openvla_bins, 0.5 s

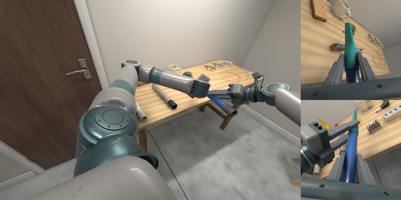R 326 -30 660, -54 -3 84, 77 39 51, 31. L 289 -102 764, 29 -20 94, 56 -76 -34, 35. Camera 1394, 0 -76 -65

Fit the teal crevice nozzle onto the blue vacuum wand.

127 127 129 128 128 128 1 128 128 128 128 128 128 51
